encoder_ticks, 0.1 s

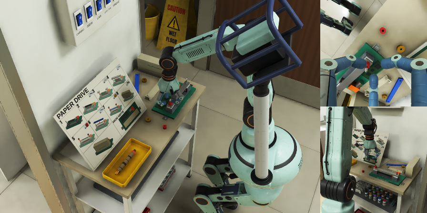R joints -8 -5 116 -3 58 6, 353 46 118, 1 -1 -100, 100 6 1, 31, tips 0 -23 132, 20 12 132, -20 12 133. Torso joints 143. Base. Camera -7 1120 1272, 24 -65 -72, -94 -34 0
1955,1985,3362,2019,2711,2118,31,0,-23,132,20,12,132,-20,12,133,143,0,0,2048

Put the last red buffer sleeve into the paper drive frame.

1886,2021,3389,2006,2656,2072,31,0,-23,132,20,12,132,-20,12,132,143,0,0,2048
